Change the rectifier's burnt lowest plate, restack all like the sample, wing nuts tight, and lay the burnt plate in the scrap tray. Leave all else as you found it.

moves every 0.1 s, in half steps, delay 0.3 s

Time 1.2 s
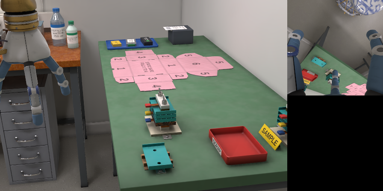C522 R444573427500600500465501594142t500418647i571541647m429541647e369543417

hold
R500494500
R500482500e500484500
R500468500e500466500
R500454500e500456500
R500448500e504456501
R500448500e504458501
R500454500e501458501
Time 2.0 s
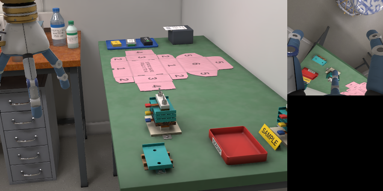C522 R444568427501600500465501594142t500418647i571541647m429541647e369540417

R500458500e500458500
R500460500e500458500
R500462500e499458499
R500460500e499458499
R500466500e496456499
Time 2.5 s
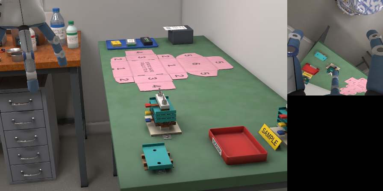C522 R444556427500600500465500594142t500418647i571541647m429541647e370529418

R500480500e494466497
hold
hold
hold
hold
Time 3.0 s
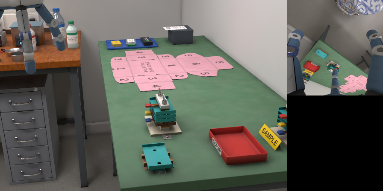C522 R444548427500600500465500594142t500418647i571541647m429541647e369518417

hold
B502501499
B507502497
B515505494
B522507491
B529509487
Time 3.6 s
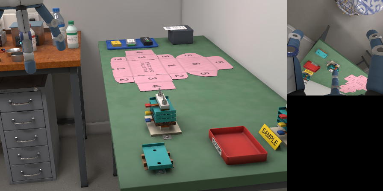C522 R444548427501600500465500594142t500418647i571541647m429541647e369518417

B535511485
B540513482
B544514481
B548515479
B550515479
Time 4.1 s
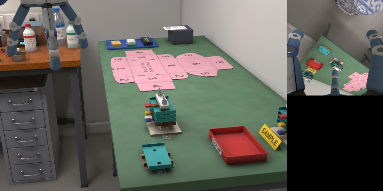C522 R456548431501600500469500595142t500418647i571541647m429541647e379518424

B551516478
B551516478
B549515479
B546514480
B542513482
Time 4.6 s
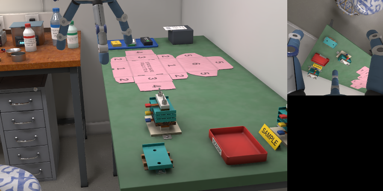C522 R479548439500600500476500597142t500418647i571541647m429541647e401518437

B538512484
B532510486
B526508489
R499498499 B519506492
B511504495
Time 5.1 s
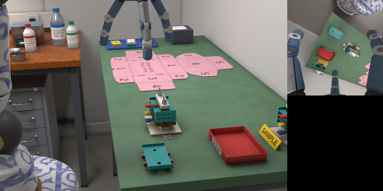C522 R499548444500600500483500599142t500418647i571541647m429541647e422518448

hold
hold
hold
hold
hold
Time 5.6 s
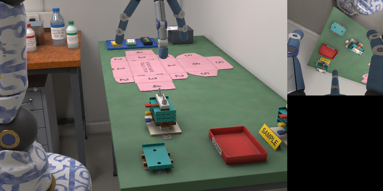C522 R505548445500600500485500599142t500418647i571541647m429541647e431518452

R503510514500520500500t500501500i499500500m501500500
R508524529501544501500t500507500i494497500m506497500
R513538548501568501500t500510500i492496500m507496500
R516546556500584500500t500510503i487492504m513492504
R518550563500592500500t500499500i500500499m500500499
R516552565500594500500t500499499i499499499m501499499
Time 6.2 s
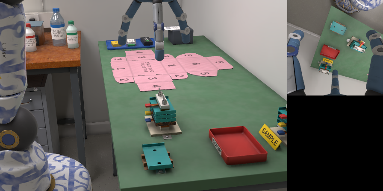C522 R506551448500600500500500600142t500421647i569540647m431540647e430518452

R516552565500594500500t500499498
R516550565500596500500t500503499
R519550564500596500500t500514502i483490502m517490502
R519550564501594499500t500502500i501500500m500500499
R518552563501594499500m497502499
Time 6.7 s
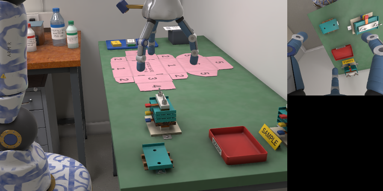C522 R510564464500600500571500570127t500427647i561535647m438536647e431518454

R516550562501596499500i508505498
R518552563500596500500
R519550564500594500500t500499500
R518550563500594500500
R516548562501592499500
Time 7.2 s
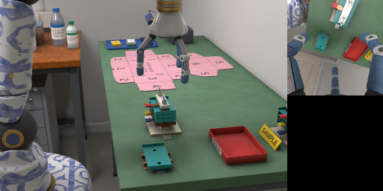C522 R515577481500600500600500492123t500430647i560535647m440535647e437519457

R514542552501578499500
R511530538501558499500
R506516520501532499500
hold
hold
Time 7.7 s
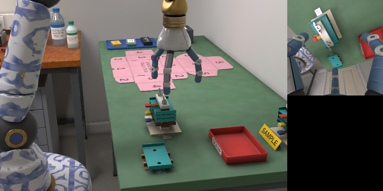C522 R520590497500600500564500423126t500429647i561536646m439535647e445522463

R499498499500500500500
hold
R500500500
R501502499
R512514493
R521526487
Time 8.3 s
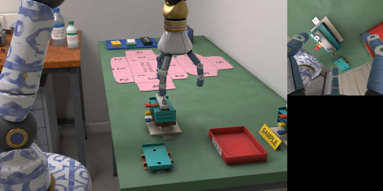C522 R520592499500600500552500414126t500429647i561536646m439535647e446523465

R518530490
R507528493
R500530497
R501528501499492499500
R512518519500454500500
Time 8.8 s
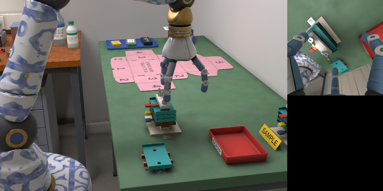C522 R523596498500600500552500415126t500429647i561536646m439535647e449523465

R523506540500410500500
R523502557500388500500
R511500562500382500500
R499500562501382499500
R488500560501382499500t500498499
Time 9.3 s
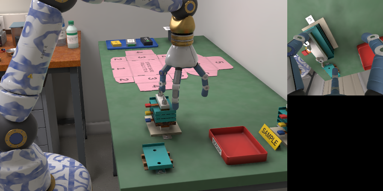C522 R526602501500600500576500435125t500430647i561536646m439535647e453525467

R475500556500382500500t500497499
R465500549501382501500
R456498541501382501500
R450498530501382501500t500496499
R442500515501382501500
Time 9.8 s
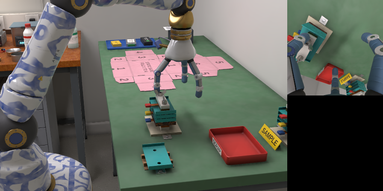C522 R525602517500600499595500533124t500431647i561536646m439535647e459529471

R443500502501388501500t500496499
R464498494500426500500
R487498496500470500500
hold
hold
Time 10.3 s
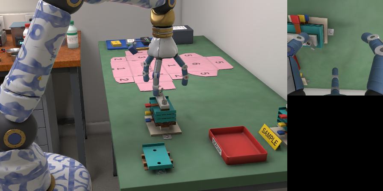C522 R512602524500600500521500598125t500429646i561536646m439535647e454526468

R515498492500502500500t500498500
R531500491500506500500
R541500503500508500500
R542500523500508500500
R524500539500506500500t500502500
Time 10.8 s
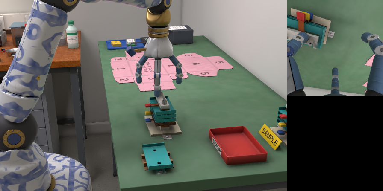C522 R511602524500600500509500600126t500428646i561536646m439535647e453526468

R500500544500506500500t500504501
R474498533501508499500t500506501
R459500514501508499500t500507502
R454500487500510500500t500506501
R469500466500510500500t500503501
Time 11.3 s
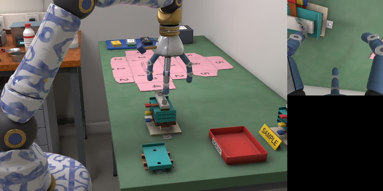C522 R518602529499600500516500599129t500424645i561536646m439535647e460530472

R498498452500510500500
R521498454500508500500t500496499
R543500472500508500500
R554500493500508500500t500494499
R547500520500508500500t500496499
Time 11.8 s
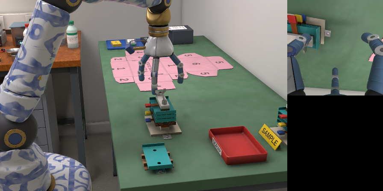C522 R511602526500600500523500597122t500434648i561536646m439535647e454526469

R528500540500508500500
R501500545500508500500t500502500
R479500537500508500500t500504501
R461500515501508499500t500506502
R452500493500510500500
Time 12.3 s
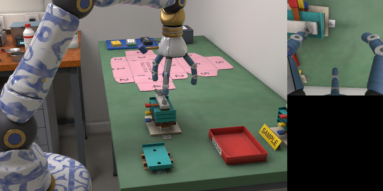C522 R521602526500600500531500595129t500424645i561536646m439535647e461530472

R468498464500510500500t500502501
R491500451500510500500t500499500
R520500453500508500500
R541498468500508500500t500496499
R552500491500508500500t500495498
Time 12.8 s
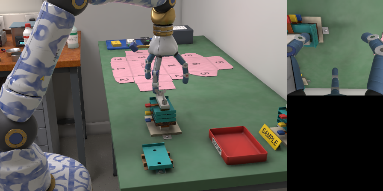C522 R514602528500600500537500593123t500432648i561536646m439535647e456528471

R549500518500508500500t500497499
R530500539500506500500
R506500547500506500500
R478500535500508500500t500504501
R461500518500508500500t500506501
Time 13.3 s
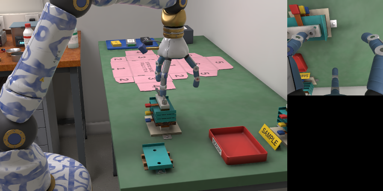C522 R522602522500600500544500590128t500426646i561536646m439535647e460530471

R456500492500510500500t500505501
R464500469501510499500
R490500452500510500500t500499500
R515498451500508500500t500497499
R538500465500508500500t500495499
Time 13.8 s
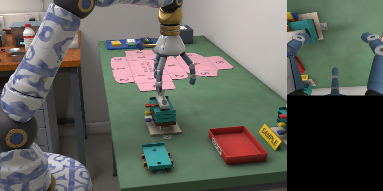C522 R518602529500600500550500587124t500432647i561536646m439535647e459530473

R550498484500508500500
R549500513500508500500t500497500
R532500536500506500500
R506500547500506500500t500502501
R486500544500508500500t500505501
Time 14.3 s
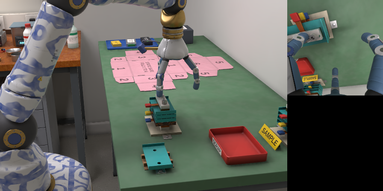C522 R522602520500600500557500582126t500428646i561536646m439535647e458528470

R465500520500508500500t500506501
R456498494501508499500
R470490483501506499500
R487482488t500499500
R496472477t500499500
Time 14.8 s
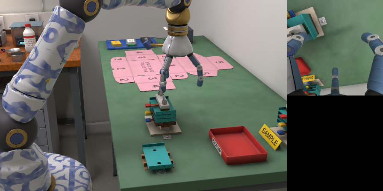C522 R523602528500600500562501579126t500429647i561536646m439535647e462532474

R496466461
R496476466
hold
R500500500
hold
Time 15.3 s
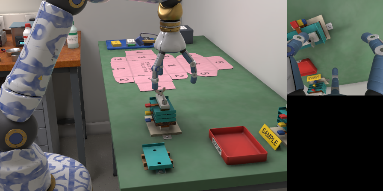C522 R519597522500600500564499577126t500429647i561536646m439535647e455527470

R500498497499504501500
R501500484500522500500
R502500469500546500500
R503498450500574500500
R505498439500592500500
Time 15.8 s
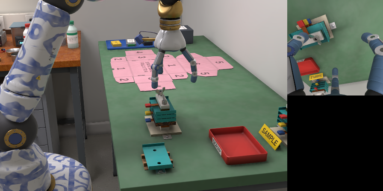C522 R519595520500600500564500577126t500429647i561536646m439535647e455527469

R506500432500602500500
R506500432500604500500
R506500432497604500500
R503498432499604501500
R503498432500604500500
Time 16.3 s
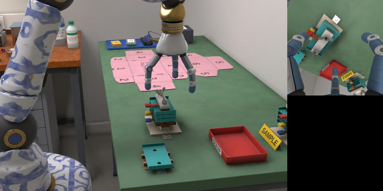C522 R519595507500600501598500521126t500429647i561536646m439535647e450524465

R505500433499600499500
R505500445497584500500
R504500460499564501500
R502500477500534500500
R500498492500512500500
